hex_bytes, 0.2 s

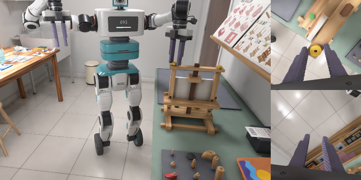R -388 234 1018, 7 99 -12, 83 0 56, 30. L 208 285 920, 0 100 0, 60 0 -80, 40. Base. Camera 1379, 1 44 90, 100 -3 0

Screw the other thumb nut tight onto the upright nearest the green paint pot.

800800800800800800C328008008007FB800638FFF800800800
